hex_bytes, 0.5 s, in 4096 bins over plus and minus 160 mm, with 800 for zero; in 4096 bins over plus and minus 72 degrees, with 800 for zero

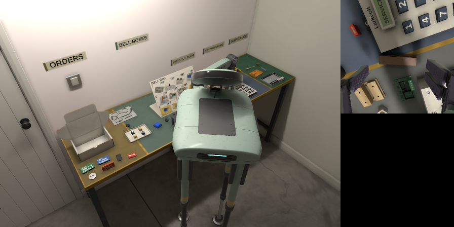R 453 1168 1698, 0 100 0, 25 0 -97, 109. Base. Camera 1221, -1 65 76, 100 2 0

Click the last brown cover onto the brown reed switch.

82B7FD9A68017FD84817F800800800
